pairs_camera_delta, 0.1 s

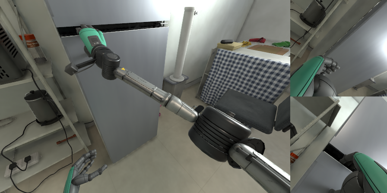R -245 -212 462, -54 -16 83, -23 -92 -33, 56, tips 15 12 124, 21 83 125, 4 82 125, -13 84 122, -28 84 109. L -191 258 456, 69 -29 67, 73 31 -61, 76, tips 15 -2 124, 21 -92 126, 4 -93 125, -12 -93 121, -27 -90 109. Base. Head 0 24. Camera 609, 0 -79 -61

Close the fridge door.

R: position x=-2 y=+0 z=+6 rotation rx=+0.0 ry=+0.7 rz=+0.6 grip=-3 thumb thumb_x=+0 thumb_y=-1 thumb_z=+0 index index_x=+0 index_y=-7 index_z=+0 middle middle_x=+0 middle_y=+0 middle_z=+0 ring ring_x=+0 ring_y=-4 ring_z=+0 little little_x=-1 little_y=-6 little_z=+1 | L: position x=+0 y=+0 z=+0 grip=+1 thumb thumb_x=+0 thumb_y=+0 thumb_z=+0 index index_x=+0 index_y=+0 index_z=+0 middle middle_x=+0 middle_y=+0 middle_z=+0 ring ring_x=+0 ring_y=+0 ring_z=+0 little little_x=-1 little_y=-4 little_z=-1 | base forward=+0 left=+0 turn_left=+0.0
